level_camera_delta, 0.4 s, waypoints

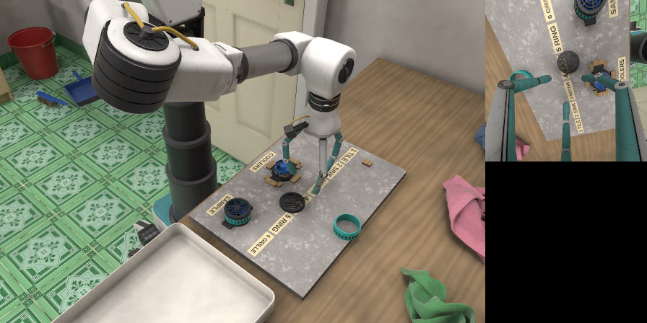R 153 697 685, 0 100 0, -8 0 100, 72, tips 0 -42 199, 37 22 199, -37 21 200. Base. Camera 782, 0 69 73, 100 1 0

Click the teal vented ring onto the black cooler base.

R571513405500500500501t500500500i500500500m500500500 B500500500
